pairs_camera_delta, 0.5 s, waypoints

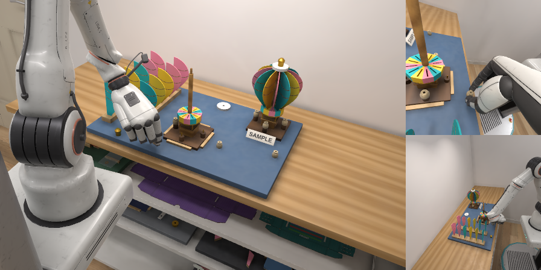R -154 11 1151, 16 71 69, 55 51 -66, 4, tips 21 46 176, 23 81 178, 9 62 97, -14 57 87, -30 57 78. Base. Camera 1613, 5 -81 -59

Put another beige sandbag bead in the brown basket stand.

position x=+0 y=-3 z=-2 rotation rx=-0.1 ry=+0.1 rz=+0.0 grip=-4 thumb thumb_x=+1 thumb_y=+9 thumb_z=-2 index index_x=+1 index_y=-9 index_z=-3 middle middle_x=+0 middle_y=+0 middle_z=-6 ring ring_x=+0 ring_y=+2 ring_z=-6 little little_x=-1 little_y=+1 little_z=-5 | base forward=+0 left=+0 turn_left=+0.0
